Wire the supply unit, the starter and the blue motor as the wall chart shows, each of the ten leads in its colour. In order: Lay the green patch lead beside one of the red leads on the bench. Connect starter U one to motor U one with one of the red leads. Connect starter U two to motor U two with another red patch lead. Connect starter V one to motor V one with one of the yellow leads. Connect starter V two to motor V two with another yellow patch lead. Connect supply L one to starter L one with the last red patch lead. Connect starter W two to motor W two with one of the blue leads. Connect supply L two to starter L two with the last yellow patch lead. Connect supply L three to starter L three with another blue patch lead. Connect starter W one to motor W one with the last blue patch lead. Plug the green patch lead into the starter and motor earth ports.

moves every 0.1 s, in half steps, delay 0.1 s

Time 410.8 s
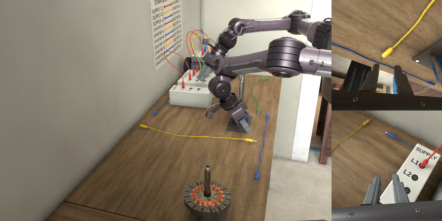C525 R534631605440577479466500594021e651575627 L573653522552585508484500599027e580564458

hold
hold
L505508497500504500500
L511520499500508500500
L514532502500512500500
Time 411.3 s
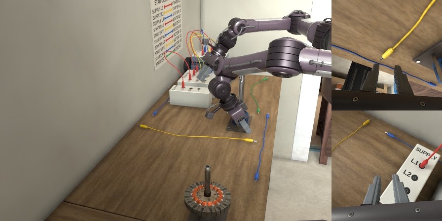C525 R534631604440577479466500594021e651575627 L573655521552585507487500599027e580564458

L514542502500512500500
L512540501500510500500
L506532499501508502500
L505522497
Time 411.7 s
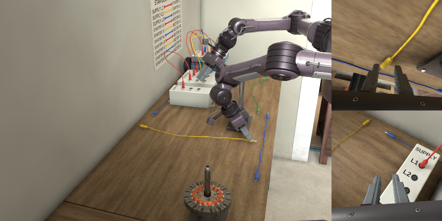C525 R534631605440577479466500594021e651575627 L575663522553585503495500600027e581568464

L504512498
L503506496500500500500
hold
hold
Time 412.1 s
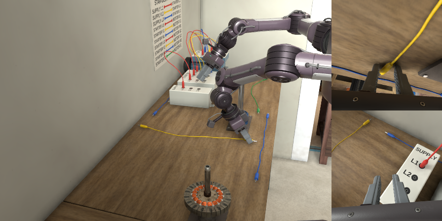C525 R534631604439577479466500594021e651575627 L576666522553585502496500600027e582570465

L503500496500500500473
hold
hold
hold
hold
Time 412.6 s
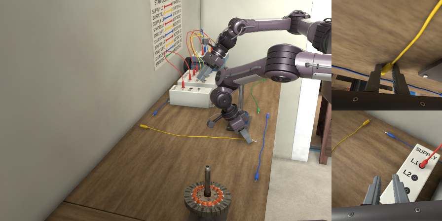C525 R534631605439577479466500594021e651575627 L575666522553585502496500600013e582570465

hold
hold
hold
R502498490504494498500 L504494498
R501500479508490494500 L505488496
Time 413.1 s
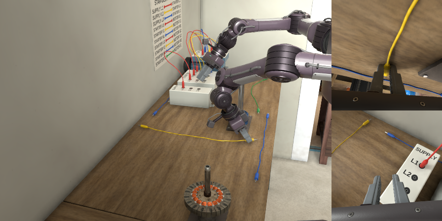C525 R534631604440577478466500594021e651575627 L575666522553585502496500600010e582570465

R499500461514482488500 L503476488501504502500
R496502446522472485500 L499470476502508504500
R492504437527464482500 L497468462502514508500
R487506433529460481500 L497470448503520512500
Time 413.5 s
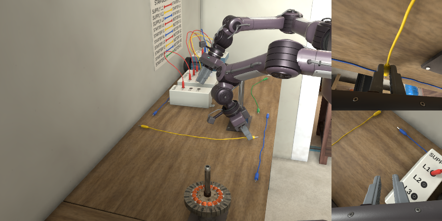C525 R533632596451585479450492586021e642573626 L575661519551586500500499600010e581567462

R483506433529456481500 L494476434504526513500
R481508434529454481500 L493480421505530515500
R477510435530452483500e393466445 L491486409507534519500
R473510435531450485500e399452436 L489490401510540520500
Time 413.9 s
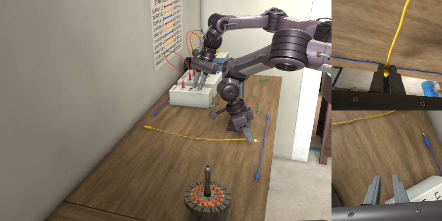C525 R528634581470594485423485561021e621569620 L573656504540591495521497598010e580557451

R469508437531450487500e404442422 L488492394511542519500
R468510440531450487500e408440407 L487492393513542518500
R465512442532452489500e418444396 L489494401511538513500
R463512442532452493500e424462390 L490494411506534508500
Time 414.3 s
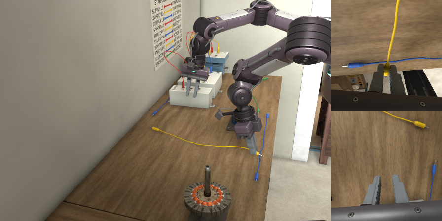C525 R521637568483599499404484524021e600557604 L570655481525597493551493586010e582546431

R461512443532450493500 L493494421503530505500e515490448
R460514442533450495500 L494492429499526503500e508508449
R459516440534452497500 L495492436496522500500e505514464
R458516442535454499500 L498492441492520497500
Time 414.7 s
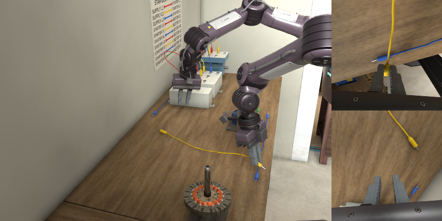C525 R513639557485598516402487488021e586552580 L568654466520598490567493574010e586543418

R457516443534454501500 L500492451488516495500
R458516447533456504500 L502490459484512494500
R462512454529462506500 L500490469484510494500
R471510463523470506500 L502492477486506494500
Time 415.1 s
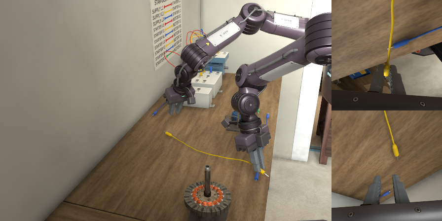C525 R502644543475590536414497449021e579555556 L567652454522595478576497564010e587542417

R479508475514480506500 L503494488489504496500
R488504486509488505500 L503496492493502499500
R497500495504494503500
hold
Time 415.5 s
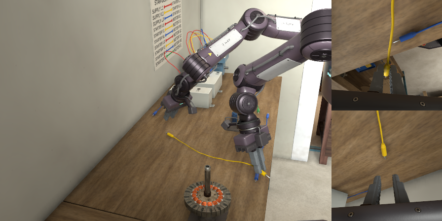C525 R497645538467585541422500438021e578558546 L567651451523593471578500563010e587541422

hold
R503498501500500500500
hold
hold
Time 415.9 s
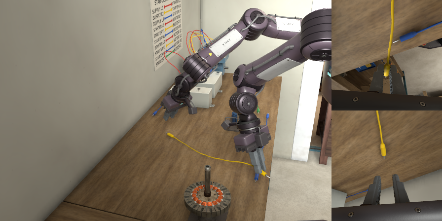C525 R497645538467585541422500437021e578558546 L567651451523593471578500563010e587541422

hold
hold
R504498505 L504500503
R505500506 L503500505
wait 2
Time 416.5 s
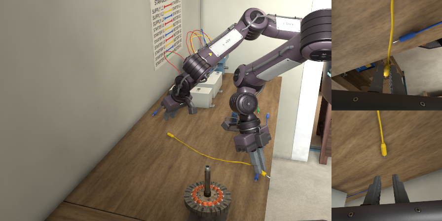C525 R497645538467585541422500437021e578558547 L567651451523593471578500563010e586541422

R505498502
hold
R503500501
R504508500
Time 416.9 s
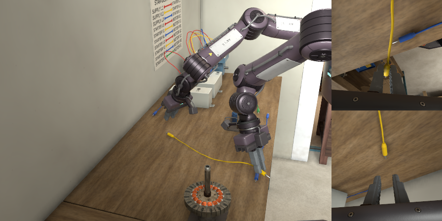C525 R497646539467585541422500437021e578558547 L567651452523593471578500563010e586542422

R506520499500498500500
R506532499
R506538499500498500500
R506540499
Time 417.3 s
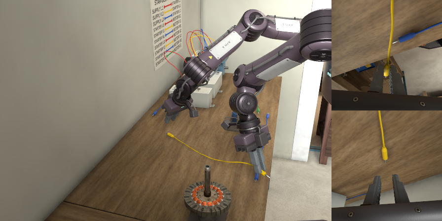C525 R498650538467585541423500437021e578560547 L567651452523593471578500563010e586542422

R506540499500498500500
R506540499
R506538499501498502500
R506532499
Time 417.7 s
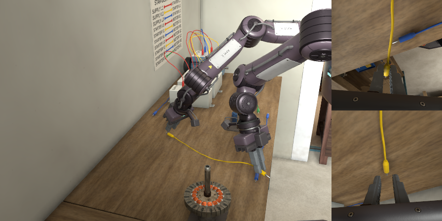C525 R498658538466585541423500436021e577565546 L567651452523593471578500563010e586541422

R506526499500498500500
R503516501
R503510501
hold
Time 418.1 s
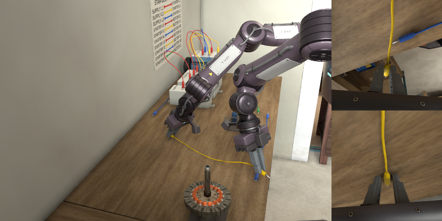C525 R499665538466585540424500435021e577569545 L567651452523593471578500563010e586541422

hold
hold
R503500501500500500479
hold
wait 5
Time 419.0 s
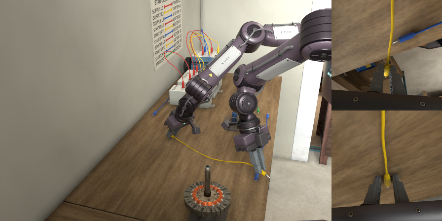C525 R499666538465585541424500435021e577569545 L567651452523593471578500563010e586542422

hold
hold
hold
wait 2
R507492501 L495490509504500503500
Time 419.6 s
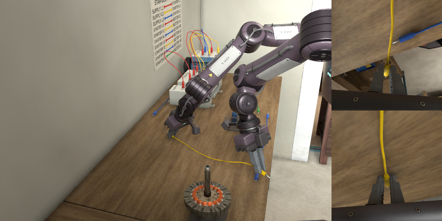C525 R499666538465585540424500435010e577569545 L567651452523593471578500563010e586542422

R511482499497502499500 L486478520507500505500
R514462497495506498500 L472458538515500513500
R519448497491512495500 L459442553522500518500
R528430502484522490500 L452432561528500520500
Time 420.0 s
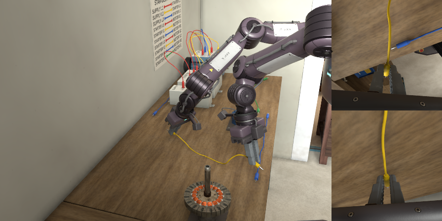C525 R500662537467586540423500436010e577566547 L563646456519596477578500563010e588539420

R533420508476530487500 L448428566528498522500
R537416516467538487500 L449428565528498522500
R537416522463542487500e514456556 L453434563526500521500
R538420524461544488500e521456561 L458442556523500520500
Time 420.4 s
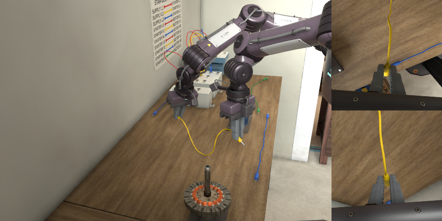C525 R507643539483595527409496458010e579556556 L551629471502600500578499563010e593534415

R538424524458546492500e525458570 L463448547521500516500
R538428524458546496500e534464583 L467454543518500514500
R536430523460546500500 L471458541518500514500
R536434523460546504500 L474460537515500513500
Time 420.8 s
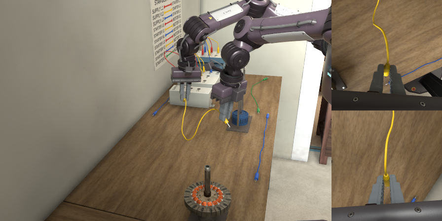C525 R515627544492600501401492493010e586545573 L542619482490598515578498563010e595533413

R533436522461546508500 L474462533515500513500
R529444519466540508500 L480470528512500510500
R525456515473532509500 L486476520510500506500
R518468509481522507500 L488484512507500505500
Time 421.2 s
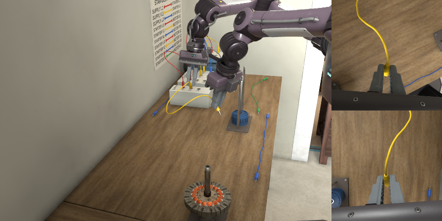C525 R520616548484597480403489524010e598546596 L537612489483595524578499563010e595533412

R511480504488514503500 L494490505504500505500
hold
L501498497
hold
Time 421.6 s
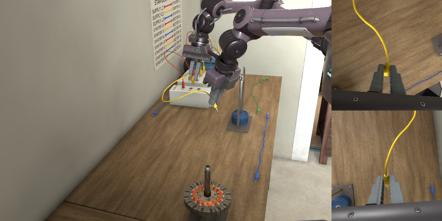C525 R522611550478594472408489536010e604548603 L535610491480594527578499563010e595533411

hold
hold
hold
R503498496
L503498496e500496504
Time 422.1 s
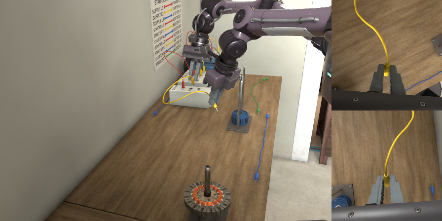C525 R523611550478594473407489536010e604548603 L535610491480594527578499563010e595533411

R503498496
hold
hold
hold
B500498496
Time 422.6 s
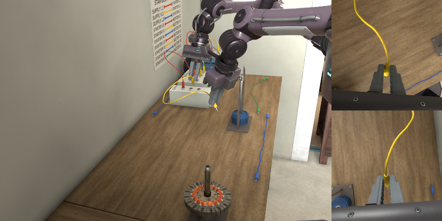C525 R523611549478594473407489536010e604548603 L535609490480594527578499562010e596532412

B499493483
B497486467
B495479452
B494474440
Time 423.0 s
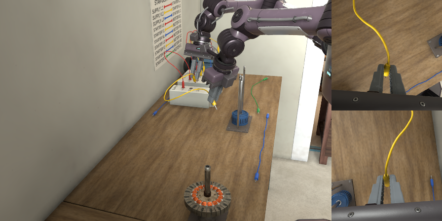C525 R526611558477594475409489541010e610548609 L535610499481594529581498559010e592532418

B494472435
B494473435
B494476441
B495480451
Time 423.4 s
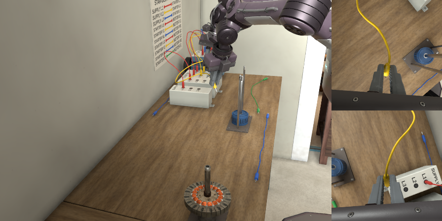C525 R544611598472594478419489557010e636548630 L542610538487594531591499542010e582532446

B497486466
L500500491502500499500 B499493483
hold
L497500495
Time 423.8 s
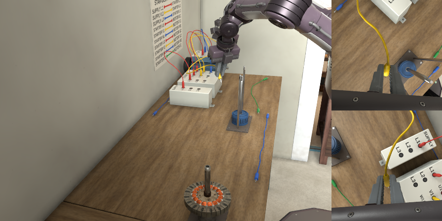C525 R558611617470593481426489566010e652548639 L550609557490594532595499532010e579533462

hold
hold
hold
L504498500
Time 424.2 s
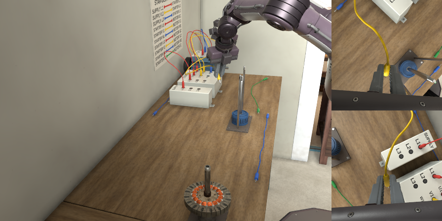C525 R556611616470594482425489566010e652548639 L548610556491594533595498532010e579533462

hold
hold
hold
hold
